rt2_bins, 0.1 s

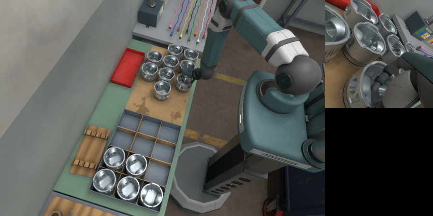R 343 -318 78, -7 -3 -100, 71 -70 -3, 61, tips 15 7 125, 20 51 120, 3 115 123. Base. Camera 391 491 1069, 3 -51 -86, -96 -27 12

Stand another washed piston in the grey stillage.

0 128 128 129 128 128 128 135 128 128 128 128 128 128 128 128 128 128 128 128
